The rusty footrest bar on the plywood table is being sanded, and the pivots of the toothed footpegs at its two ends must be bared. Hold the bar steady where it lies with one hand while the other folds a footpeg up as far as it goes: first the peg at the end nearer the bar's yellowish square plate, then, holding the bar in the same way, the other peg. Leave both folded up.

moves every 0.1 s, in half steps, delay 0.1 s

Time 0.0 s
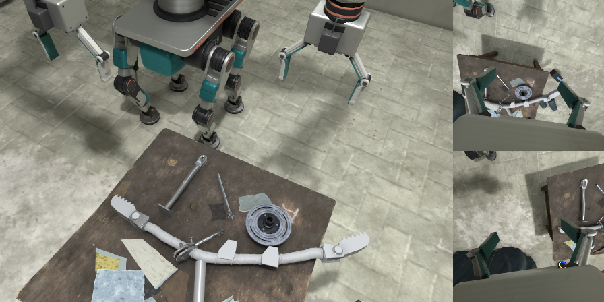C552 R420622397500600500589500455144e348553441 L552620382500600500589500455144e602565449

hold
R501510503e499496497 L502508501
R501532503503500499500e496496490 L501526503503500499500e500494500
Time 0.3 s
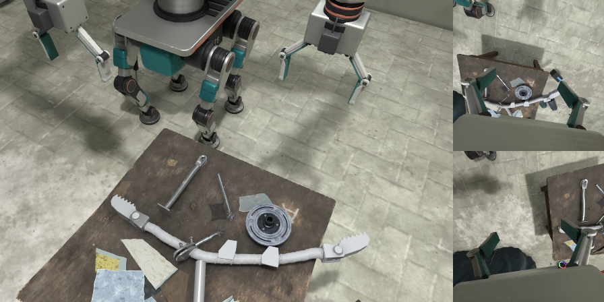C552 R420622397500600500589500455144e348552441 L553620382500600500589500455144e602565449

R502554505505500498500e493504480 L502548505505500498500e497496501
R501570503e491514475 L500564504e495502502
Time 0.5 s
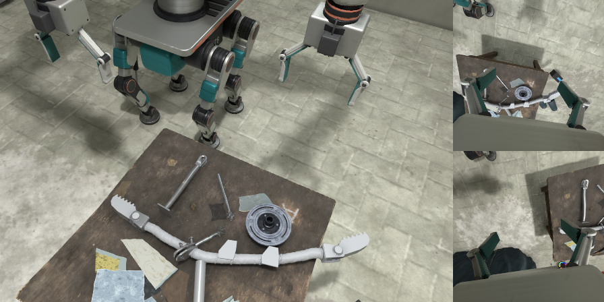C552 R420626397500600501589500455144e348553439 L553623383501600501589500455144e602565449

R501570503e492520473 L500566500e493512506
R500558500e493516475 L501560498497500501500e493514510
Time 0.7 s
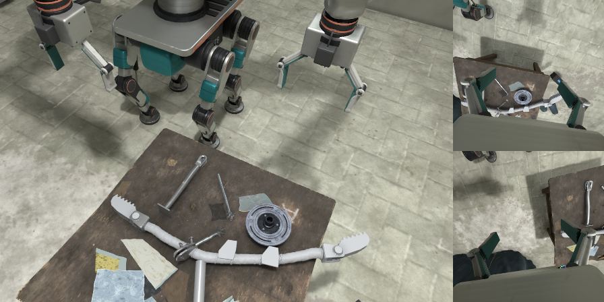C552 R420632397501600503589500455144e347555437 L553629383501600503589500455144e602565449

R499542497497500501500e493510480 L499548497e493512512
R496522494495500502500e496498485 L498530495495500502500e493506512
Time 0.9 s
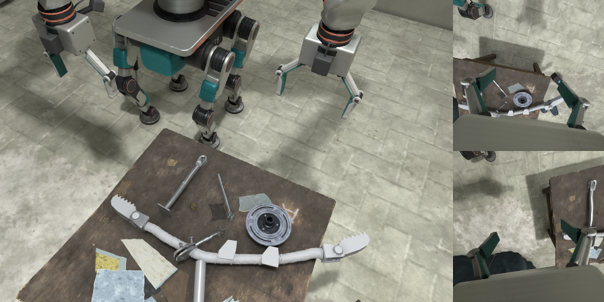C552 R421637398501600502589500455144e347556435 L553633383501600502589500455144e601566450

R496504494e499488491 Le497500512
hold
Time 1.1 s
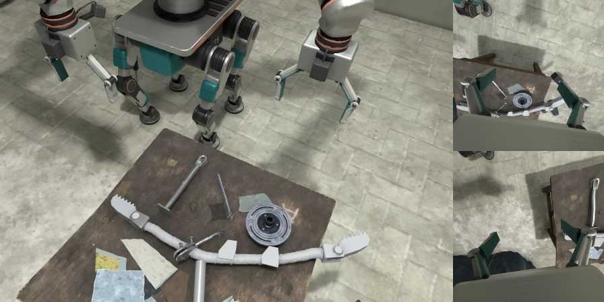C552 R420637397500600500589500455144e346555434 L553635382500600501589500455144e601567451

hold
L500502500
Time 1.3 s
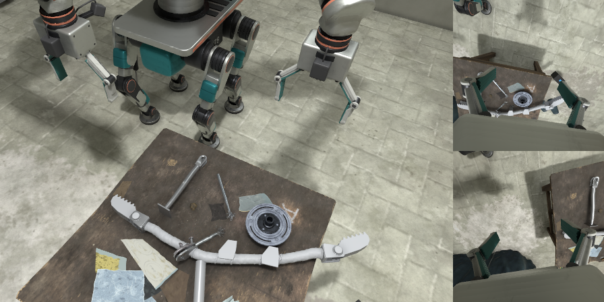C552 R420637397500600500589500455144e347554434 L553635382500600500589500455144e601566452

hold
hold
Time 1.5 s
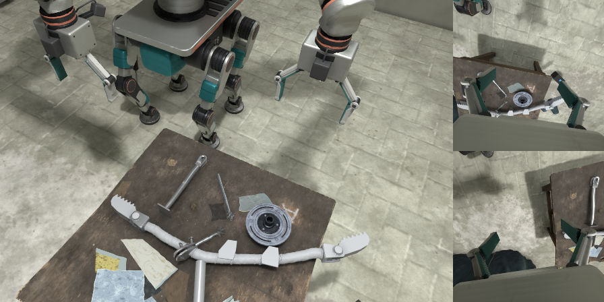C552 R420637397500600500589500455144e347554434 L552635382500600500589500455144e601566451

R507506488502514494460 L516514463500514500460
R513510475505530489460 L531528428500528500460
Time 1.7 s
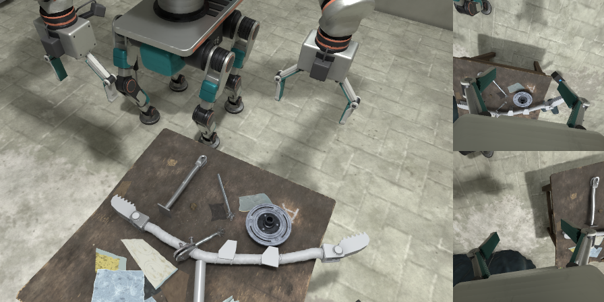C552 R420637397500600500589500454144e347554434 L553635382500600500589500454144e601567451

R518514464509542484460 L544542397500540500460
R517514460510546482460 L549546386500544500460
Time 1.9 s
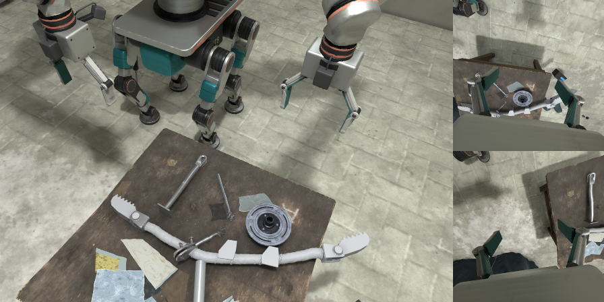C552 R422638394505600502583497444108e347557434 L556638374500600501583501445108e600568445

R517512460508546482460 L551544385498544499460
R519512460508546482460 L551544385498546499460
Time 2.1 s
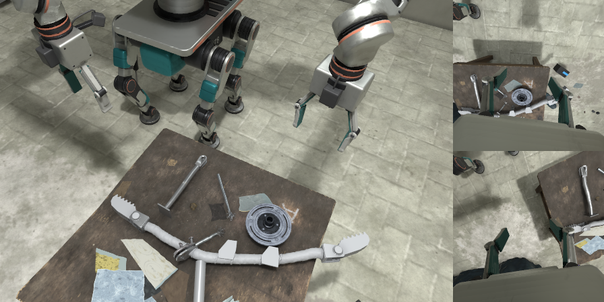C552 R423639390510599504575495434083e347561434 L560642365499600501576501435100e599570438

R519516460506548481460 L549544384498546499460
R520516458506548481473 L549544384498546499460
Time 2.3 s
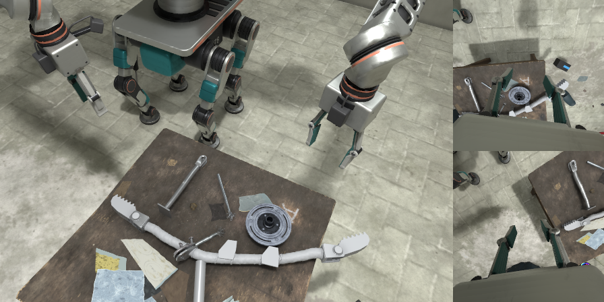C552 R424640387515599504565493425048e346564433 L564646355499600501567502426060e598571431

R518516458506548481500 L550544382496544498460
R518514458505548483500 L552546383496544498460
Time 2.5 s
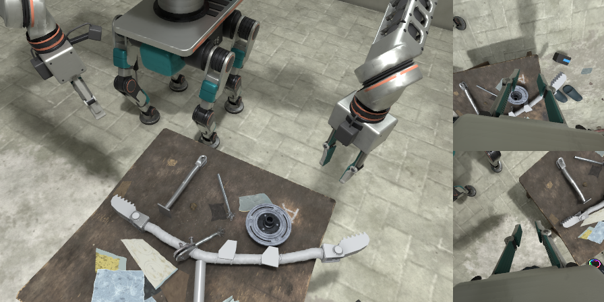C552 R426641384521598503554491416036e346568434 L568649346499600502557502418022e596571424

R518514458503548482500 L552546383496546498478
R519516456503548482500 L552544383496546498500
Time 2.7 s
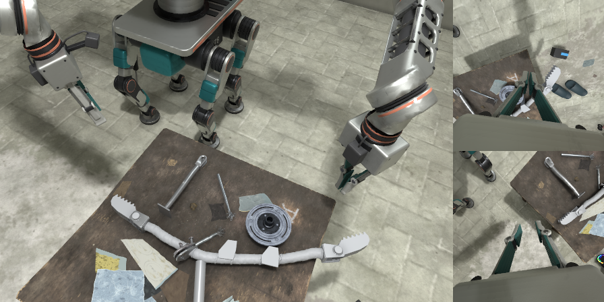C552 R427642381526597502542490410036e346571434 L572653337499600502547502412000e592570416

R519518456503548482500 L549544384496546498500
R521518457503548482500 L549542386496544498500
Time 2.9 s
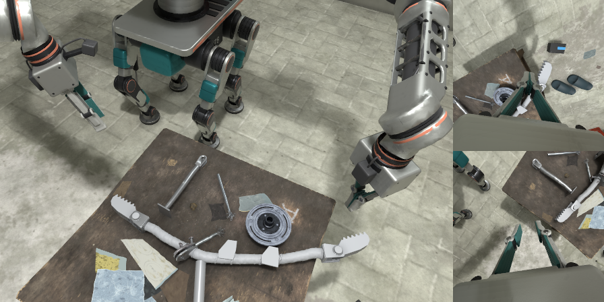C552 R429644377531595499529489405036e346575434 L576657327499600502535502406000e588569407

R521518455502548481500 L546540391496542498500
R521518455500546480500 L542536401496538498500
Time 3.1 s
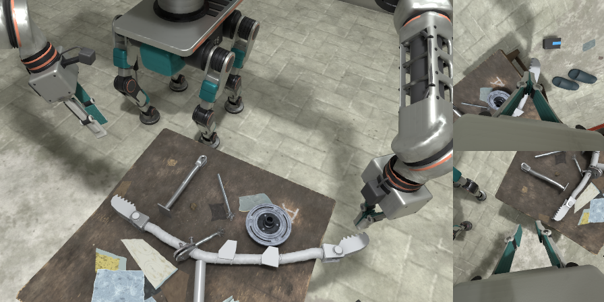C552 R431645373535593495515489402036e346578434 L579660319499600502523502403000e582569398

R521522455498548480500 L530526430496526498500
R521522455498548480500
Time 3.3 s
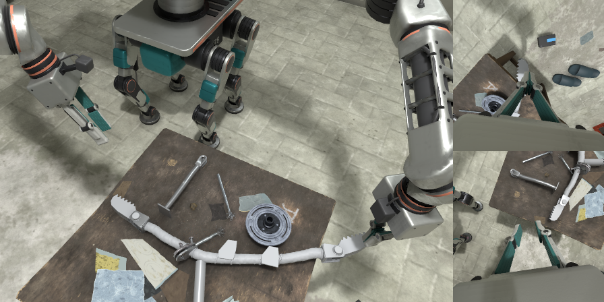C552 R432647370539591490502489401036e346582435 L582662311499600501514502401000e575570390

R522522453497548481500
R522522453495546481500
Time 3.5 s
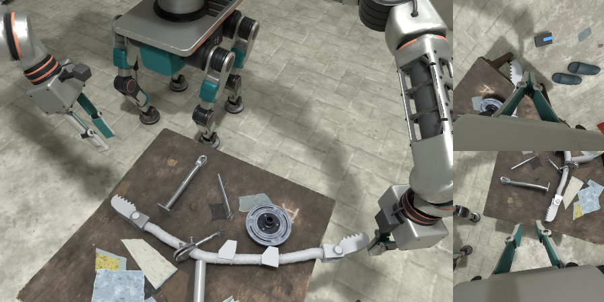C552 R434648366542589484488488401036e347586436 L583663310500600501512501401000e574570389

R525526452494546478500
R525528452492546477500
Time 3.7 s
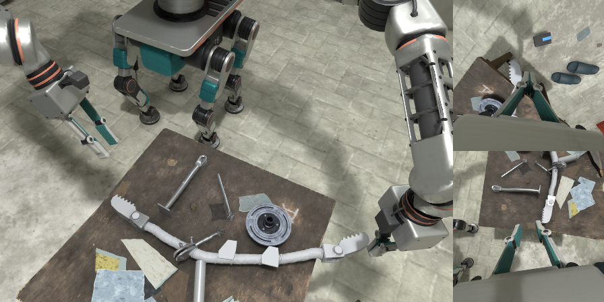C552 R436650362545587478475488404036e347590436 L583663310500600500512500401000e574570389

R526528450493546475500
R526530450491544475500 L500500500
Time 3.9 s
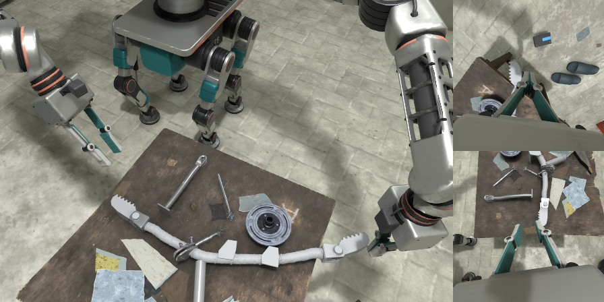C552 R438653358547583470462489408036e348595438 L583663310500600500512500401000e574570389

R526532450491544475500
R526534448489542474500
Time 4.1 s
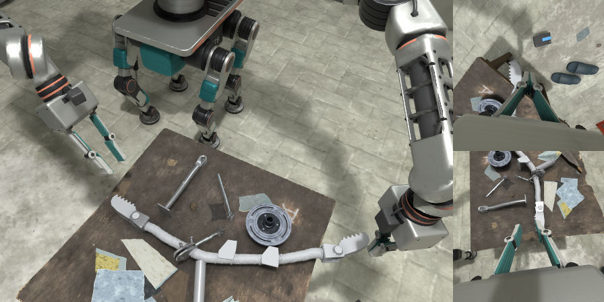C552 R440655354549579463450490414036e350600439 L583663310500600500512500401000e574570389

R528534449488542471500
R528534449489540469500
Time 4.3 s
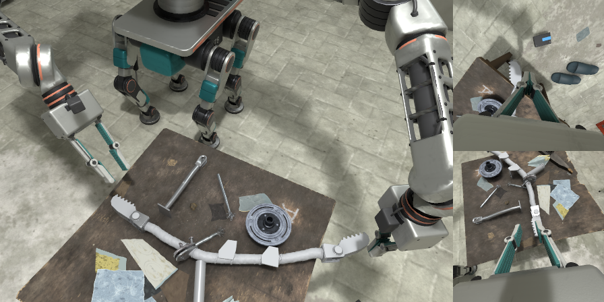C552 R442658350550574455440492420036e352606440 L583663310500600500512500401000e574570389

R526536448487540469500
R526534450489538469500
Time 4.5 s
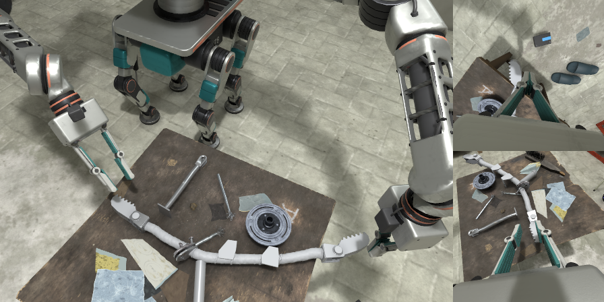C552 R444661345550569448431496428036e355612443 L583663310500600500512500401000e574570389

R519526465492528479500
R510516481495516487500
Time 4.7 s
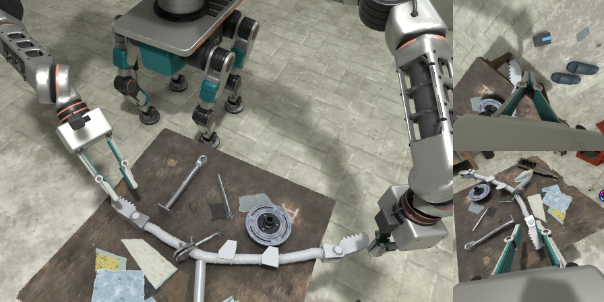C552 R446663342550564441424500435036e359617445 L583663310500600500512500401000e574570389

hold
hold
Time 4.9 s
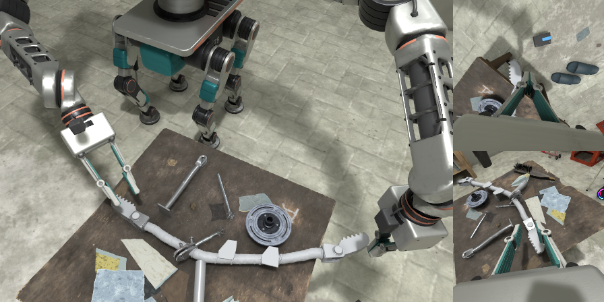C552 R447664341550562439423501437036e360619446 L583663310500600500512500401000e574570389

hold
hold
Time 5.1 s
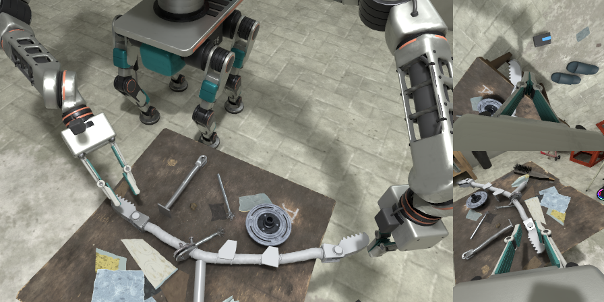C552 R447664341550561439423501437036e360619446 L583663310500600500512500401000e574570389

R513520484499500502500
R525538467
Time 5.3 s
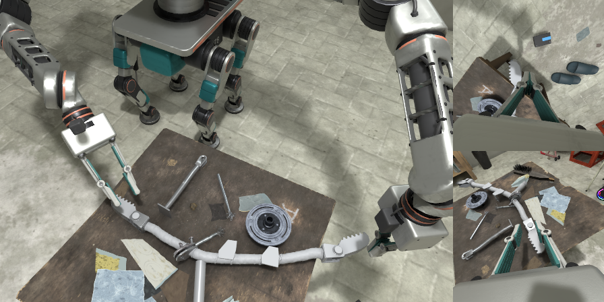C552 R447664340550561439422500437036e361619446 L583663310500600500512500401000e574570389

R532548459
R528542466
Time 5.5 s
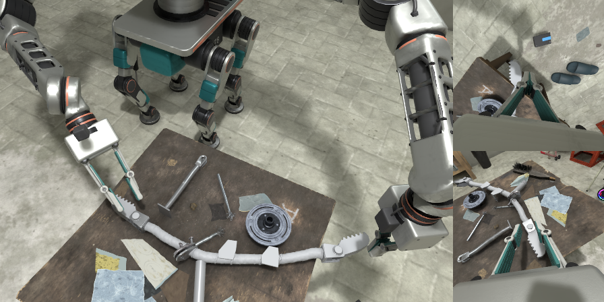C552 R450669337550562439423500437036e367619444 L583663310500600500512500401000e574570389

R516528478
hold
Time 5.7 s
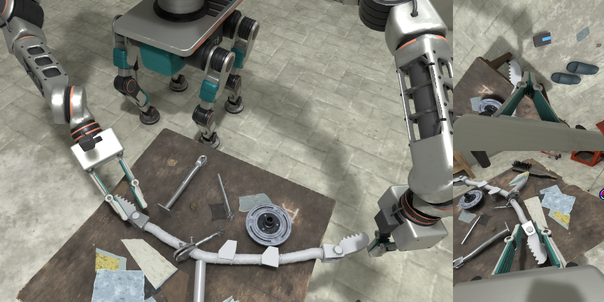C552 R451671335550562439423500437036e371618443 L583663310500600500512500401000e574570389

hold
R501502498498500499486
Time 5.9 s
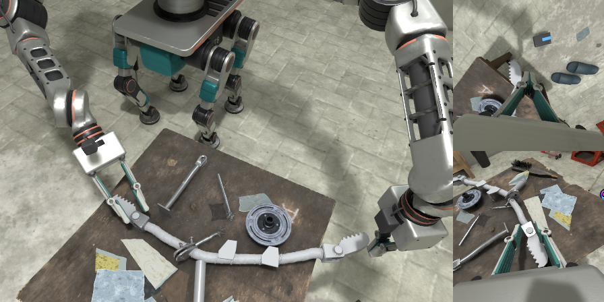C552 R452672334550562439423500437036e372618443 L583663310500600500512500401000e574570389

hold
hold
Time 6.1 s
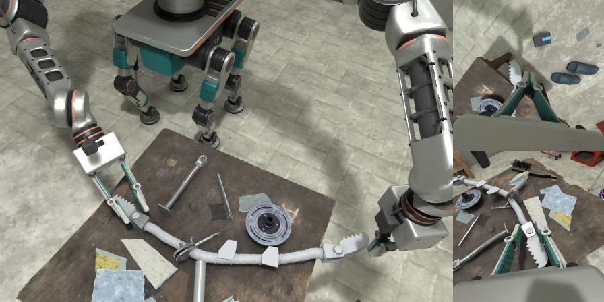C552 R452672334550561439423500437026e372618443 L583663310500600500512500401000e574570389

hold
R500500500500500500488
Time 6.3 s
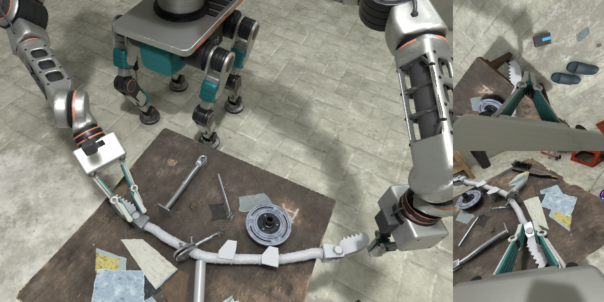C552 R452672334550561439423500437022e372619443 L583663310500600500512500401000e574570389

hold
hold
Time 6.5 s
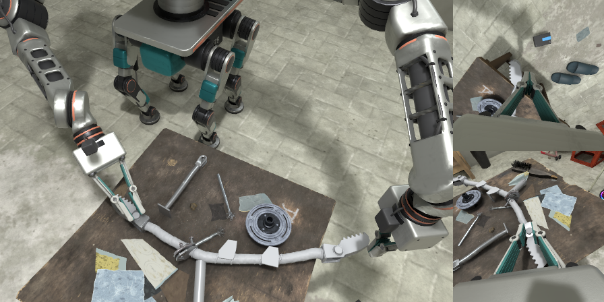C552 R452672334550561439423500437017e372619443 L583663310500600500512500401000e574570389

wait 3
L501526498e493516495
L503550499
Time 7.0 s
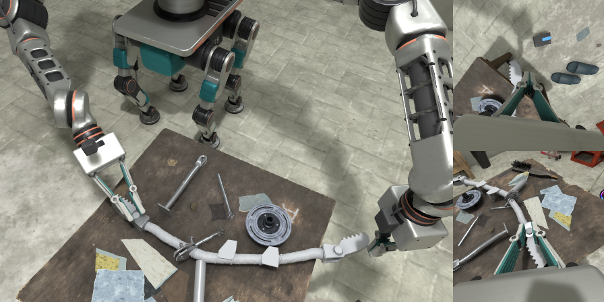C552 R452672334550561439423500437017e372619443 L583664310500600500512500401000e574570389

L502568505
L498564514
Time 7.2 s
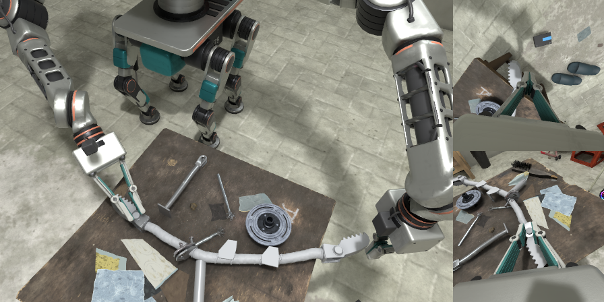C552 R452672334550561439423500437017e372619443 L583669310500600500512501401000e572573387

L496542531
L491522546
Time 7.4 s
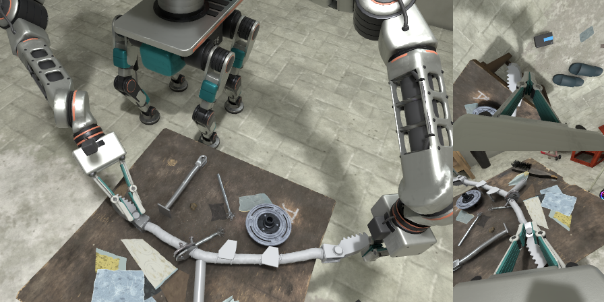C552 R452672334550561439423500437016e372619443 L583674311500600500512500401000e573574388

L486508557
L479502560
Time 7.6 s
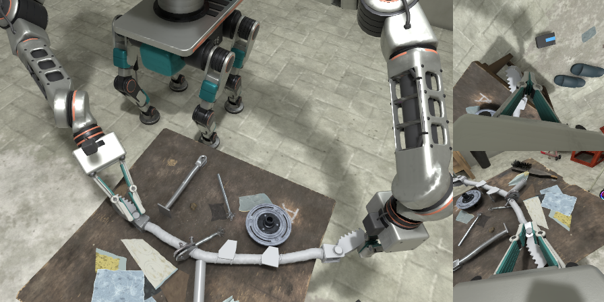C552 R452672334550561439423500437016e372619443 L582675316500600500512500401000e577573392

L469500557
L463500552
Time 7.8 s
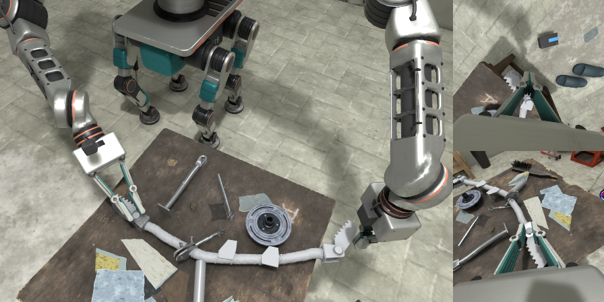C552 R452672334550561439423500437016e372619443 L580675321500600500512500401000e581572396

R500500500 L459500541
L459500530
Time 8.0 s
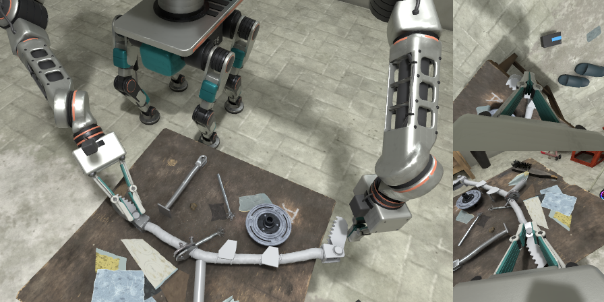C552 R452672334550561439423500437016e372619443 L577675324500600500512500401000e583571400

L461500520
L465500516
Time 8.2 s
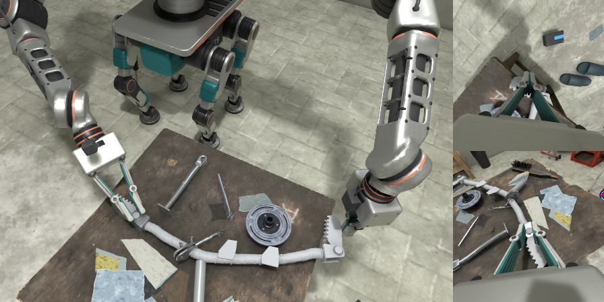C552 R452672334550561439423500437016e372619443 L574675326500600500512500401000e584571401

L476500510
L487498505
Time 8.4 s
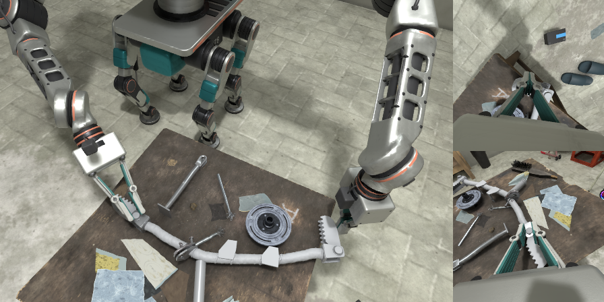C552 R452672334550561439423500437016e372619443 L571675327501600500512500401000e584571401

L501486503
L509470504
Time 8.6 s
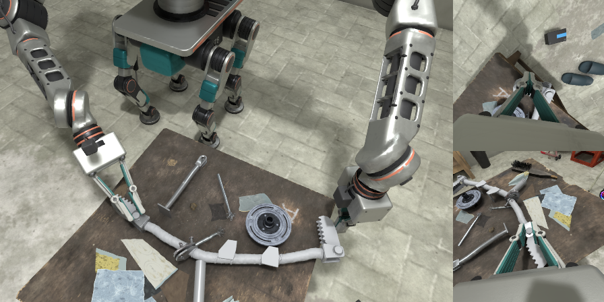C552 R452672334550561439423500437016e372619443 L571674328501600500512500401000e585571402

L510442502
L502424496500502500540
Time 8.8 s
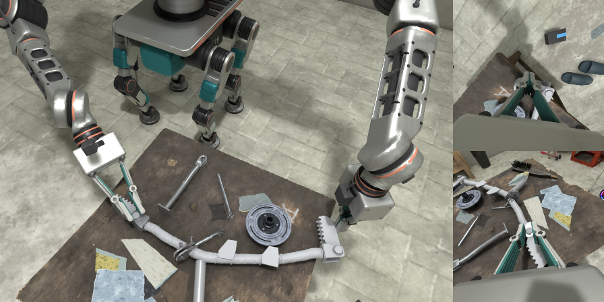C552 R452672334550561439423500437016e372619443 L572671328500600500512500401000e586570404

L472430479500500500540
L438452461500500500540
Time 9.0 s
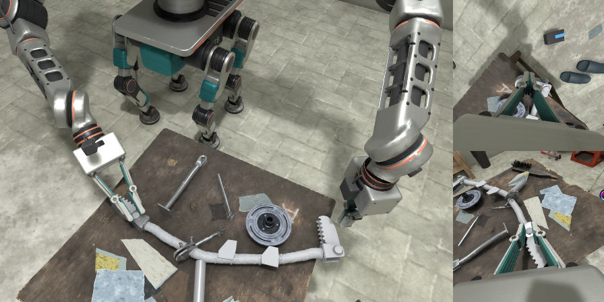C552 R452672334550561439423500437016e372619443 L571664327500600500512499401000e587570405

L414478446500500500540
L401496436500500500532
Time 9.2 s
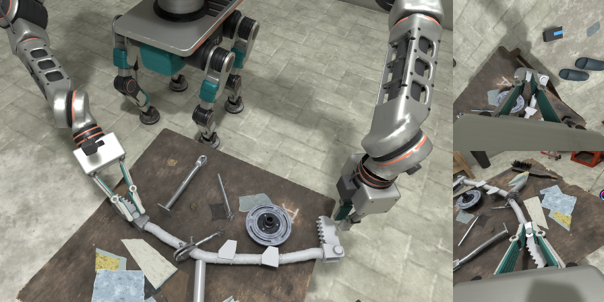C552 R452672334550561439423500437016e372619443 L565661323500600499512499401038e584569401

L397506435e437502419
L399508435
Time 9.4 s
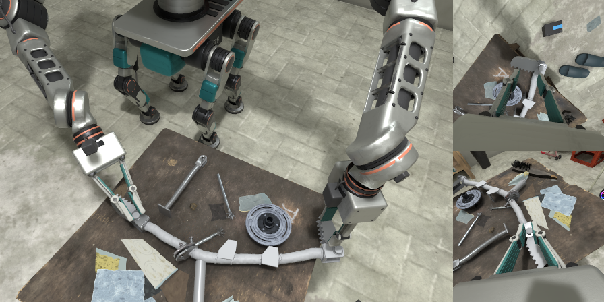C552 R452672334550561439423500437016e372619443 L557662318500600500512500401045e579568395

L426508455
L459504474500500500500
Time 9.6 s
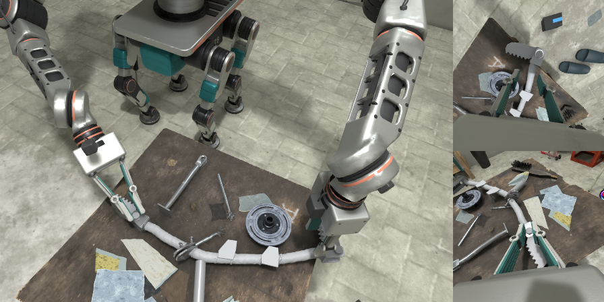C552 R452672334550561439423500437016e372619443 L549662313500600500512500401045e574569389

hold
R502500501
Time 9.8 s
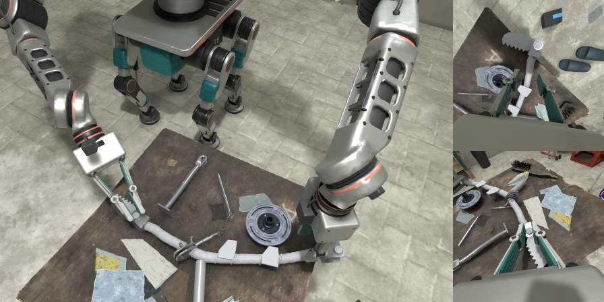C552 R452672334550561439423500437016e372619443 L548662312500600500512500401045e573569388

hold
L500500500
R500500500500500500513 L497520501500500500490
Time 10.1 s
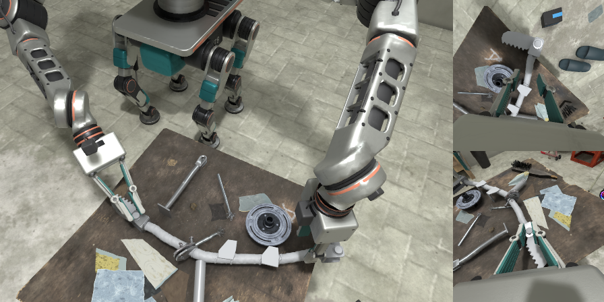C552 R452672334550561439423500437016e372619443 L547663312500600500512500401045e573569387

L496554500
L495578502499500502500
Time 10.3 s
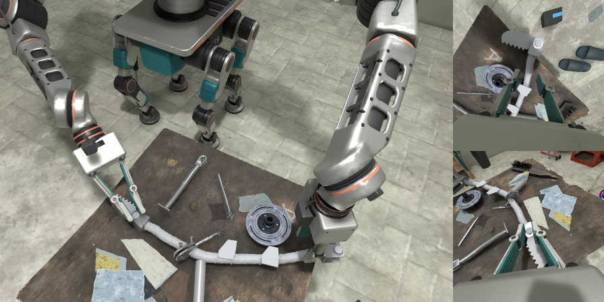C552 R452672334550561439423500437030e372619443 L547665312500600500512500401035e572570387

L497580501
L500558500
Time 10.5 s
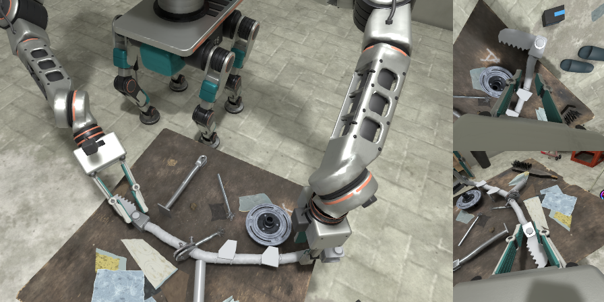C552 R452672334550561439423500437030e372619443 L547672312500600500512500401035e570572385

L500532500
R500500500
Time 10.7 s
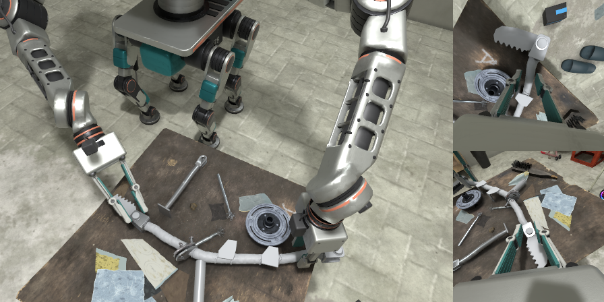C552 R452672334550561439423500437030e372619443 L547676312499600500512500401035e569573385

hold
L500502500500500500489
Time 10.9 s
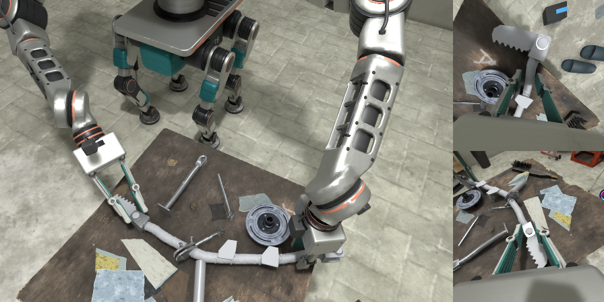C552 R452672334550561439423500437030e372619443 L547676312499600500512500401035e569573384

hold
hold
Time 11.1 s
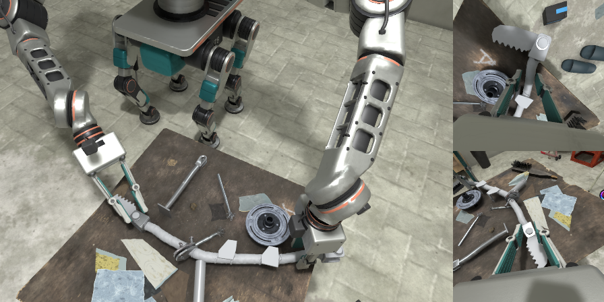C552 R452672334550561439423500437030e372619443 L547676312499600500512500401025e569573384

hold
R493492506502500501470 L499500502500500500475
